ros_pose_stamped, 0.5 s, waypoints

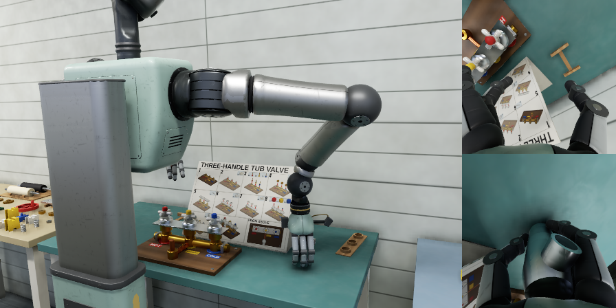R 341 -374 26, -2 -2 -100, -89 -45 2, 34, tips 0 -23 144, 23 20 145, 0 28 147, -23 17 145. L 436 163 236, 1 0 -100, 72 70 0, 90, tips 0 55 145, 23 -103 129, 0 -53 147, -23 -103 129. Base. Camera -732 -697 545, 88 45 -17, 45 -89 -4
right_pose: {position: {x: 0.3405, y: -0.3738, z: 0.0258}, orientation: {x: 0.851, y: -0.525, z: -0.002, w: 0.011}}
right_gripper: {position: 0.0338}
right_thumb: {thumb_x: 0.0000, thumb_y: -0.0233, thumb_z: 0.1441}
right_index: {index_x: 0.0230, index_y: 0.0199, index_z: 0.1452}
right_middle: {middle_x: 0.0000, middle_y: 0.0283, middle_z: 0.1473}
right_ring: {ring_x: -0.0230, ring_y: 0.0170, ring_z: 0.1448}
left_pose: {position: {x: 0.4356, y: 0.1633, z: 0.2365}, orientation: {x: 0.388, y: 0.922, z: 0.001, w: 0.003}}
left_gripper: {position: 0.0896}
left_thumb: {thumb_x: 0.0000, thumb_y: 0.0545, thumb_z: 0.1453}
left_index: {index_x: 0.0230, index_y: -0.1026, index_z: 0.1288}
left_middle: {middle_x: 0.0000, middle_y: -0.0528, middle_z: 0.1468}
left_ring: {ring_x: -0.0230, ring_y: -0.1026, ring_z: 0.1292}
base: {forward: 0.0000, left: 0.0000, turn_left: 0.000}

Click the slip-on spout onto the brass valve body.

right_pose: {position: {x: 0.3404, y: -0.3738, z: 0.0509}, orientation: {x: 0.851, y: -0.525, z: -0.002, w: 0.011}}
right_gripper: {position: 0.0187}
right_thumb: {thumb_x: 0.0000, thumb_y: -0.0144, thumb_z: 0.1414}
right_index: {index_x: 0.0230, index_y: 0.0184, index_z: 0.1451}
right_middle: {middle_x: 0.0000, middle_y: 0.0164, middle_z: 0.1444}
right_ring: {ring_x: -0.0230, ring_y: 0.0163, ring_z: 0.1450}
left_pose: {position: {x: 0.4352, y: 0.1633, z: 0.2364}, orientation: {x: 0.388, y: 0.922, z: 0.001, w: 0.004}}
left_gripper: {position: 0.0904}
left_thumb: {thumb_x: 0.0000, thumb_y: 0.0547, thumb_z: 0.1453}
left_index: {index_x: 0.0230, index_y: -0.1021, index_z: 0.1289}
left_middle: {middle_x: 0.0000, middle_y: -0.0532, middle_z: 0.1467}
left_ring: {ring_x: -0.0230, ring_y: -0.1026, ring_z: 0.1293}
